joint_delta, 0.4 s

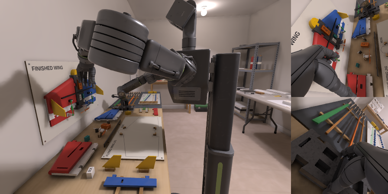R joints 78 26 -115 37 67 -65 103, 654 -398 28, 0 0 -100, 25 -97 0, 79, tips 13 -8 104, 18 85 106, 3 82 106, -11 83 102, -23 79 90. L joints 137 76 -118 122 103 -63 8, 442 252 342, 0 0 -100, -79 61 0, 81, tips 13 10 103, 18 -89 104, 3 -90 105, -11 -90 102, -24 -88 86. Torso joints 791. Base. Camera 12 749 426, 33 -92 -23, -94 -33 -3

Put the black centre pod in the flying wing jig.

R623607456759470458535484t499507502i500498501m500495500r500499500l500500500 L501500501500501499500500 B500500500
